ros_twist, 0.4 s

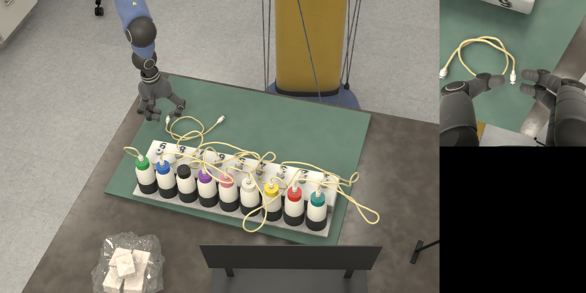R 764 -488 52, 0 10 -100, 0 -100 -10, 27, tips 0 -25 159, 15 24 160, -15 24 160. Base. Camera 2120 -38 1548, -63 -13 -77, -10 99 -8

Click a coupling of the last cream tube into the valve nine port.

twist: {linear: {x: 0.005, y: 0.000, z: -0.066}, angular: {x: 0.00, y: 0.00, z: 0.00}}
gripper: {position: 0.027}
thumb: {thumb_x: 0.000, thumb_y: 0.000, thumb_z: 0.000}
index: {index_x: 0.000, index_y: 0.000, index_z: 0.000}
middle: {middle_x: 0.000, middle_y: 0.000, middle_z: 0.000}
cmd_vel: {linear: {x: 0.000, y: 0.000}, angular: {z: 0.000}}
